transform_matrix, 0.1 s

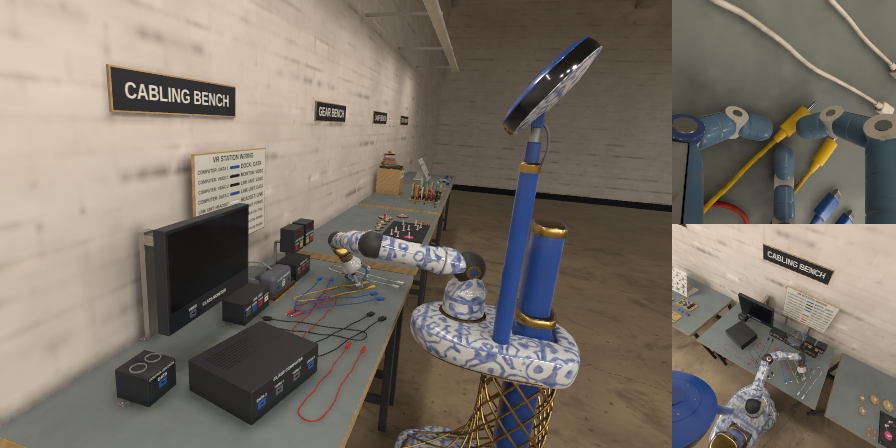R 493 -253 7, -39 -39 -84, -91 31 27, 23, tips 0 -19 132, 17 10 132, -17 10 132. Base. Camera 88 1415 702, 30 -92 -24, -95 -32 6
matrix: -0.155 -0.909 -0.386 0.493 -0.867 0.312 -0.387 -0.253 0.473 0.275 -0.837 0.007; gripper: 0.023; thumb: 0.000 -0.019 0.132; index: 0.017 0.010 0.132; middle: -0.017 0.010 0.132
base: 0.000 0.000 0.000

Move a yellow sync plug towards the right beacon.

matrix: -0.155 -0.909 -0.386 0.493 -0.868 0.312 -0.386 -0.253 0.471 0.276 -0.838 0.002; thumb: 0.000 -0.020 0.133; index: 0.017 0.010 0.133; middle: -0.017 0.009 0.133
